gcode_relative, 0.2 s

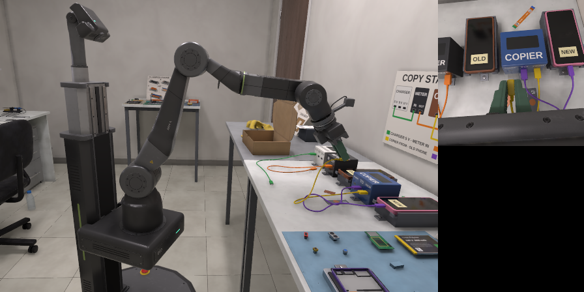R 705 143 135, 54 23 -81, 40 -92 0, 11. Base. Camera 596 -755 382, -31 91 -27, 94 33 4

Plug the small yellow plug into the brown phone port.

G91 G1 X-12.6 Y41.9 Z-3.2 A0.0 B0.0 C0.0 S0.5
